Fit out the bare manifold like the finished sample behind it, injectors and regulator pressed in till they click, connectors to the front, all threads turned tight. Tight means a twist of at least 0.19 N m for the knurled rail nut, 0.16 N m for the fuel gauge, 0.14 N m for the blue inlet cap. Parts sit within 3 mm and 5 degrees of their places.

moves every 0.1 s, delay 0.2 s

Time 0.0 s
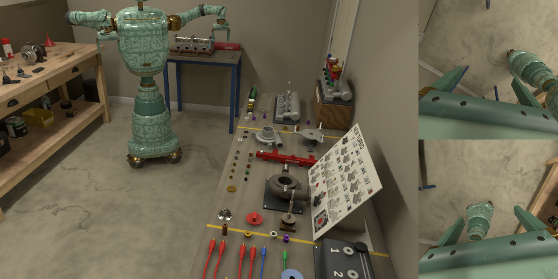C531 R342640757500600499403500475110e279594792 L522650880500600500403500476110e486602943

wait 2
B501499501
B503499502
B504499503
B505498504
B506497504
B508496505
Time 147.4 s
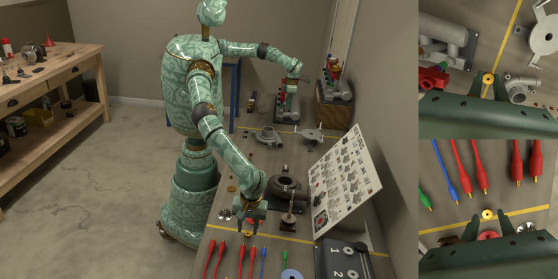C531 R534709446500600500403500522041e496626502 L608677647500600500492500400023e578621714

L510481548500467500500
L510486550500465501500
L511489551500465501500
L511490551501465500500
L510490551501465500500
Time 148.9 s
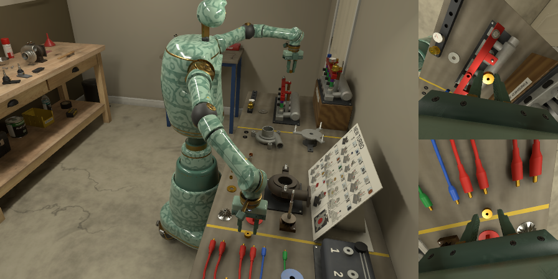C531 R534709446500600500403500522041e496626502 L625661724500600499598500522023e558605752

L500505500
hold
hold
L501507501
L502515502
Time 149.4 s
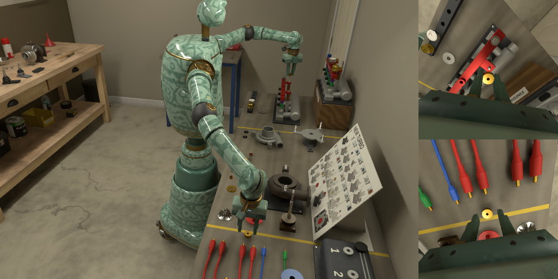C531 R534709446500600500403500522041e496626502 L626665725500600500597500525023e558607752

L501517501
L499515501
L499513501
L499512500
L500507500
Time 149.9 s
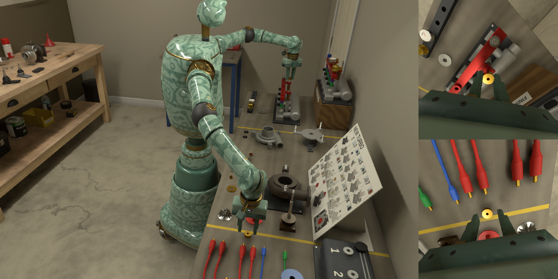C531 R534709446500600500403500522041e496626502 L626673726500600500597500524023e559611752

hold
hold
L499501500500522500500
L499501501500544500500
L499501501500553500500
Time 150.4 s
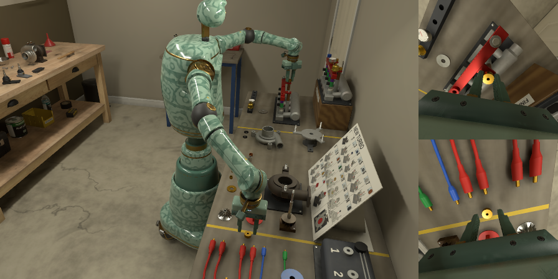C531 R534709446500600500403500522041e496626502 L626675726500600500599500512022e559612752

L500501501500553500500
L500501501500553500500
L500500501500553500500
L500500501500554500500
L500500501500554500500
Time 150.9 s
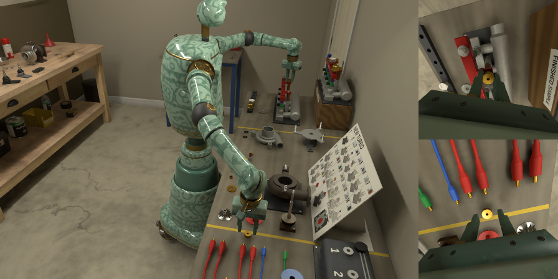C531 R534709446500600500403500522041e496626502 L626675725500600500565500424022e559616753

L500500501500553501500
L500500502500553501500
L500500502500553500500
L500500502500553500500
L501500502500553500500
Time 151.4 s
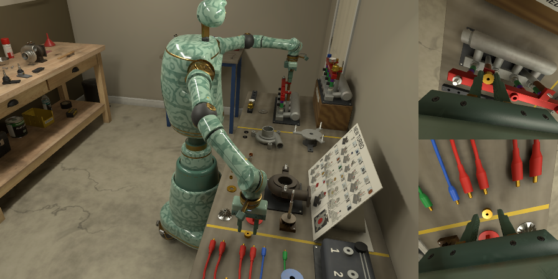C531 R534709446500600500403500522041e496626502 L626675725500600500470500405022e558621753

L501499501500552500500
L501499501500552500500
L501499501500553500500
L501499502500553500500
L501499501500553500500
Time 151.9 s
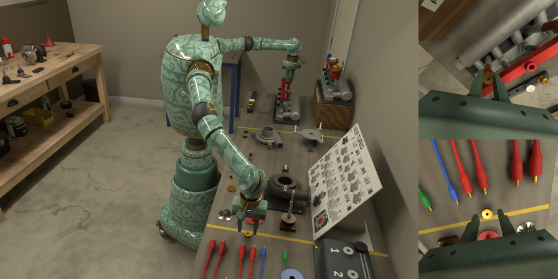C531 R534709446500600500403500522041e496626502 L626675725500600500404500473022e559625752

L501499501500553500500
L501499501500553500500
L501499501500553500500
L501499501501553500500e501503498
L501499501501552500500
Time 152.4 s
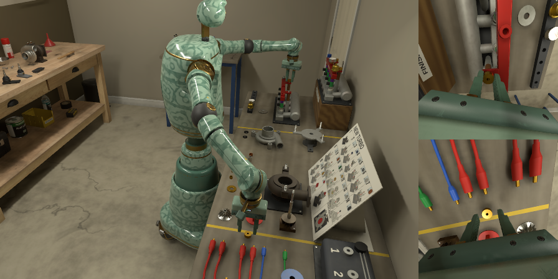C531 R534709446500600500403500522041e496626502 L626675725500600499425500567022e559629752

L501499501500553500500
L501499501500553500500
L501499501501553500500
L501499501501553500500
L501499501500553500500
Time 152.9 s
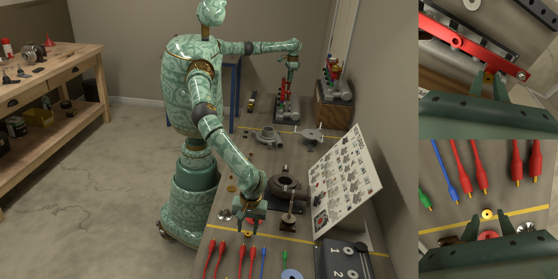C531 R534709446500600500403500522041e496626502 L626675725500600500515500599022e559632751

L500499501500553500500
L500499501501549500500
L500499501500531500500
hold
hold
